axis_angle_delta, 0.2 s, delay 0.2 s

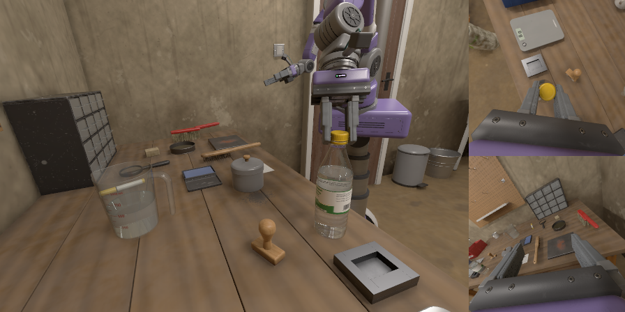R 411 -10 290, 59 77 -24, 72 -63 -28, 94. L 48 688 207, -12 51 -85, 97 22 0, 31. Camera 30 1117 327, 45 -82 -35, -88 -46 -7

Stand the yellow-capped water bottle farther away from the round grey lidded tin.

right position: 0.0 0.0 0.0
left rotation: 0.75 0.66 -0.01 0.1; gripper: 6.8
